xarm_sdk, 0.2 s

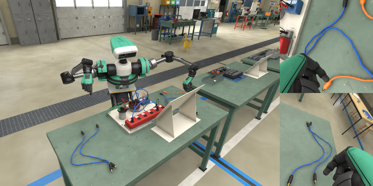R 466 -324 284, 1 1 -100, 99 -14 1, 16, tips 15 25 124, 16 68 125, 6 44 74, -10 40 66, -21 39 60. L 352 583 140, 23 34 -91, 12 92 37, 15, tips 15 -26 124, 15 -68 125, 6 -43 74, -10 -41 66, -21 -39 60. Base. Camera 1649 -332 917, -83 27 -48, 29 96 4
right.set_servo_cartesian([465.9, -323.8, 284.3, 179.4, -0.7, 82.1])
right.set_gripper_position(138)
right.move_thumb(14.9, 25.3, 124.2)
right.move_index(15.5, 68.0, 125.4)
right.move_middle(6.1, 43.8, 74.4)
right.move_ring(-10.3, 40.3, 66.0)
right.move_little(-21.4, 38.9, 59.6)
left.set_servo_cartesian([352.5, 583.2, 139.9, 157.8, 10.0, 168.2])
left.set_gripper_position(135)
left.move_thumb(15.1, -25.5, 123.9)
left.move_index(15.1, -68.5, 125.1)
left.move_middle(6.4, -43.1, 74.0)
left.move_ring(-9.7, -40.6, 65.8)
left.move_little(-21.0, -39.3, 59.6)
base.move(0.0, 0.0, 0.0)

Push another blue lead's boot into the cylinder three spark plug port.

right.set_servo_cartesian([466.0, -323.9, 284.4, 179.4, -0.7, 82.1])
right.set_gripper_position(134)
right.move_thumb(14.8, 25.7, 124.0)
right.move_index(15.4, 68.2, 125.4)
right.move_middle(6.1, 43.7, 74.4)
right.move_ring(-10.4, 40.2, 66.0)
right.move_little(-21.1, 38.9, 59.7)
left.set_servo_cartesian([341.3, 598.9, 129.2, 157.6, -0.5, 160.5])
left.set_gripper_position(134)
left.move_thumb(14.8, -26.0, 123.9)
left.move_index(15.0, -68.4, 125.0)
left.move_middle(6.4, -43.2, 73.9)
left.move_ring(-9.8, -40.7, 64.9)
left.move_little(-21.7, -39.4, 59.2)
base.move(-0.1, 0.0, 0.0)
